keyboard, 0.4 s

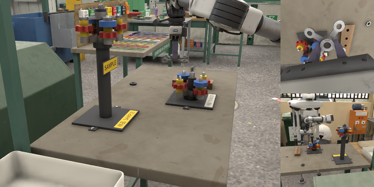R 146 251 1223, 0 100 1, 16 -1 99, 40. Base. Camera 1265, 0 33 94, 100 0 0

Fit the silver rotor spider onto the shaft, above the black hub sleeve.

> d39 r28 s74 e6 x10
